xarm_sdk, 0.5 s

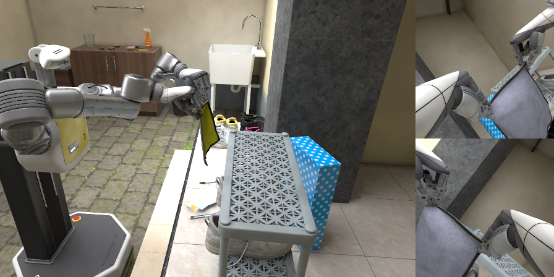R 656 -128 586, 56 11 -82, 80 17 57, 0, tips 17 42 135, 18 55 136, 7 48 68, -11 47 60. L 664 53 586, 49 -29 -82, -71 42 -57, 0, tips 17 -41 135, 18 -55 135, 7 -48 68, -11 -46 60. Camera 750 -1083 972, -6 89 -45, 100 7 2
right.set_servo_cartesian([655.9, -127.7, 586.5, 145.1, 0.2, 101.8])
right.set_gripper_position(0)
right.move_thumb(17.0, 41.6, 135.3)
right.move_index(18.4, 55.1, 135.6)
right.move_middle(6.7, 48.4, 68.0)
right.move_ring(-10.7, 47.0, 60.3)
left.set_servo_cartesian([663.8, 52.9, 585.6, -145.3, -0.1, -120.4])
left.set_gripper_position(0)
left.move_thumb(16.8, -40.7, 134.9)
left.move_index(18.2, -54.5, 135.4)
left.move_middle(6.6, -48.3, 67.9)
left.move_ring(-10.8, -46.3, 60.1)

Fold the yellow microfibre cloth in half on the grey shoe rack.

right.set_servo_cartesian([662.8, -195.9, 687.9, 144.8, 0.0, 101.4])
right.set_gripper_position(5)
right.move_thumb(22.0, 78.6, 117.3)
right.move_index(25.7, 20.9, 116.0)
right.move_middle(6.7, 48.1, 68.0)
right.move_ring(-10.7, 47.0, 60.4)
left.set_servo_cartesian([670.0, -14.1, 688.4, -145.2, -0.1, -120.3])
left.move_thumb(21.7, -76.4, 117.6)
left.move_index(25.0, -21.5, 116.6)
left.move_middle(6.6, -47.9, 68.3)
left.move_ring(-10.8, -45.5, 60.8)
